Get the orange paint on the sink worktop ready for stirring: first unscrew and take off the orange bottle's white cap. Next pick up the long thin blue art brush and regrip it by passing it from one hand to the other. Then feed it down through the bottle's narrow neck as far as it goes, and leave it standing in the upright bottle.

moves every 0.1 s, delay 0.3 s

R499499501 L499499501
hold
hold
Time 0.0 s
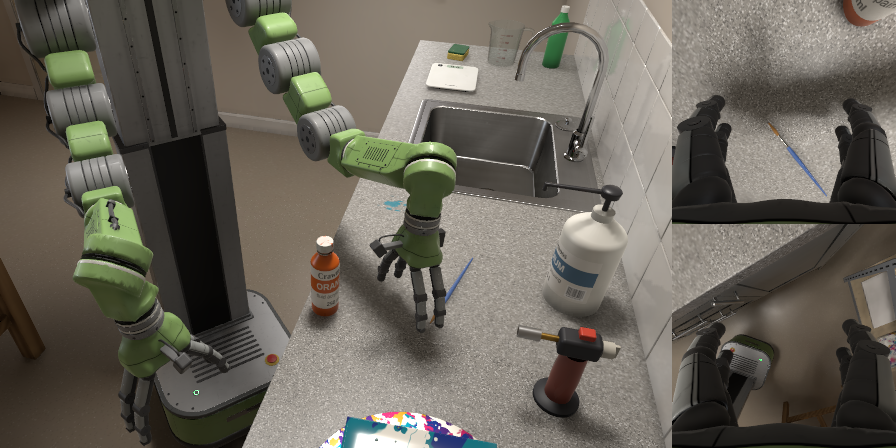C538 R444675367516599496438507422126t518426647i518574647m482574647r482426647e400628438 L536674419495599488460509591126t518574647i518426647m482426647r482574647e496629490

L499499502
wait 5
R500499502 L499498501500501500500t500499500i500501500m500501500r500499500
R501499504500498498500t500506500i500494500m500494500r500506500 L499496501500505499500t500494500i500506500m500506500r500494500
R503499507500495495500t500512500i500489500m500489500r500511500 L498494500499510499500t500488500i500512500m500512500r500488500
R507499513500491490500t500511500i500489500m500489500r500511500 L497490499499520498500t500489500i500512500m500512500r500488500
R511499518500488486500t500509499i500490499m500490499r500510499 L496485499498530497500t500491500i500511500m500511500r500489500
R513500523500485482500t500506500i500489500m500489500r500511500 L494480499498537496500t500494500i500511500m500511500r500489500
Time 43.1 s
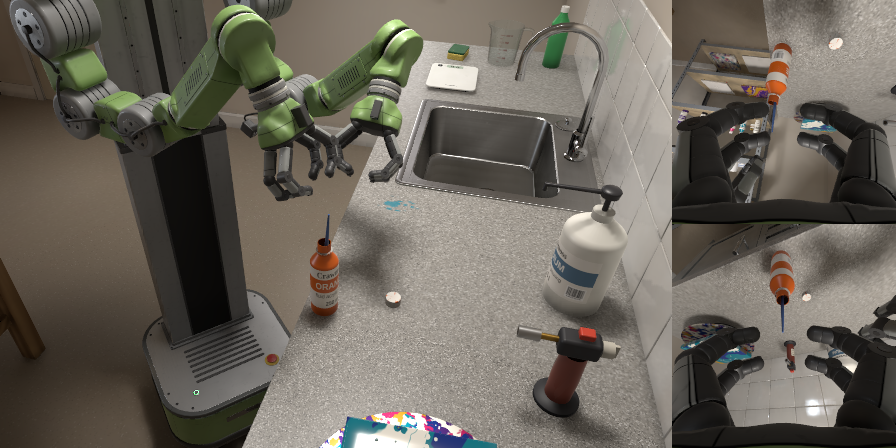C538 R492621429540589478551498586046t519469630i518531630m482531631r482469630e415615471 L512632451474574438596512474030t518523630i518477631m482477630r482523631e479629529

hold
hold
hold
hold
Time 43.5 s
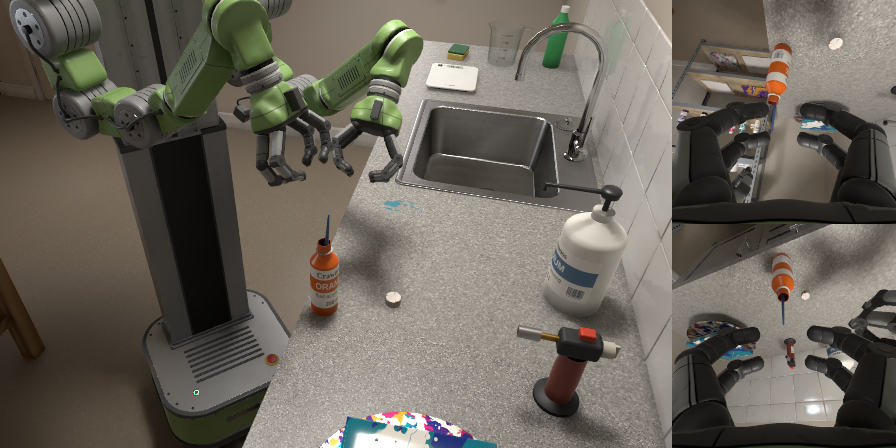C538 R490616430540589478551498586046t519469630i518531630m482531631r482469630e415612472 L512632451474574438596512474030t518523630i518477631m482477630r482523631e479629529

hold
hold
hold
hold
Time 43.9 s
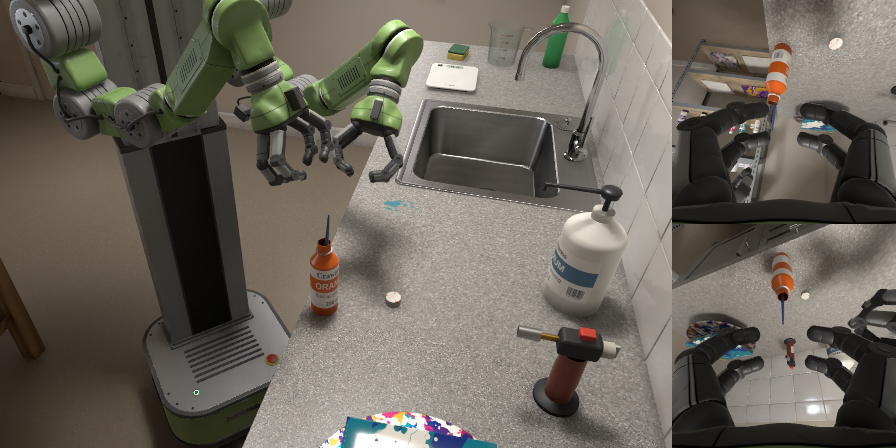C538 R490616430540589478551498586046t519469630i518531630m482531631r482469630e415612472 L512632451474574438596512474030t518523630i518477631m482477630r482523631e479629529

hold
hold
hold
hold
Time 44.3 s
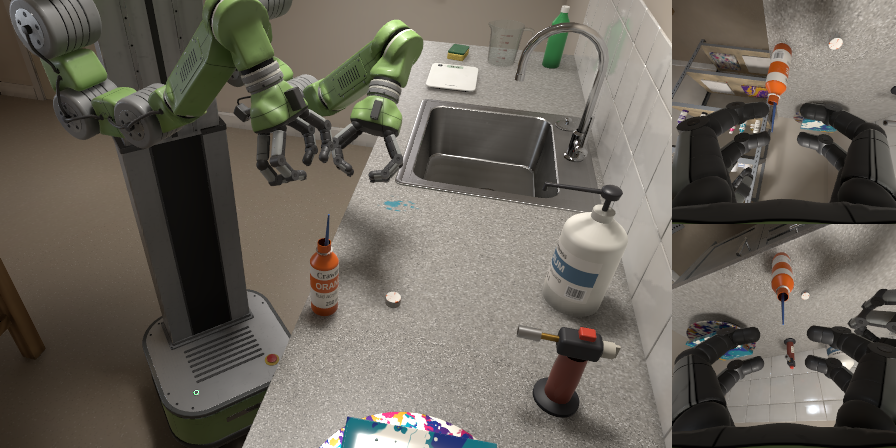C538 R490616430540589478551498586046t519469630i518531630m482531631r482469630e415612472 L512632451474574438596512474030t518523630i518477631m482477630r482523631e479629529

hold
hold
hold
hold
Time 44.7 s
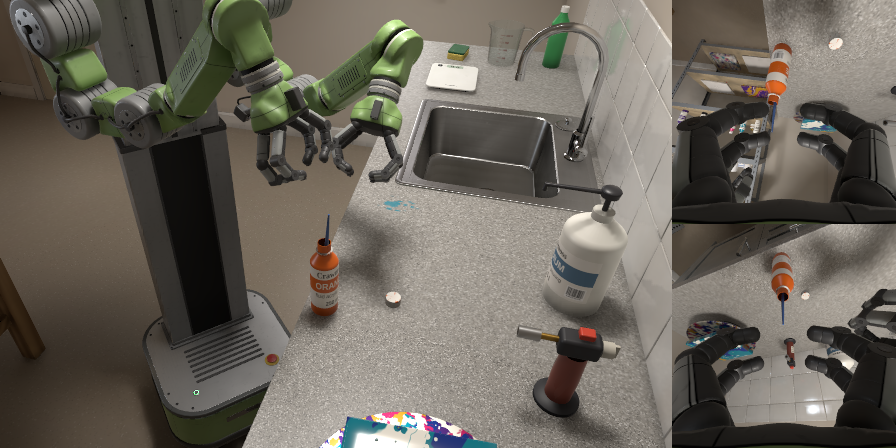C538 R490616430540589478551498586046t519469630i518531630m482531631r482469630e415612472 L512632451474574438596512474030t518523630i518477631m482477630r482523631e479629529

hold
hold
hold
hold
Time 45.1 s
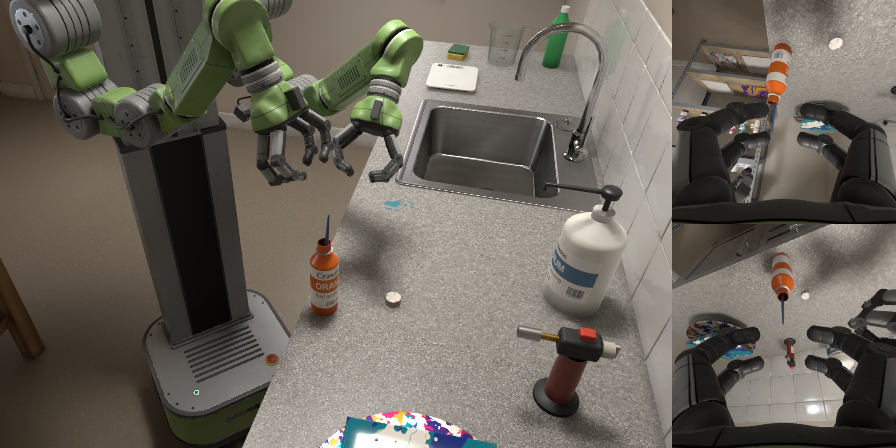C538 R490616430540589478551498586046t519469630i518531630m482531631r482469630e415612472 L512632451474574438596512474030t518523630i518477631m482477630r482523631e479629529

done
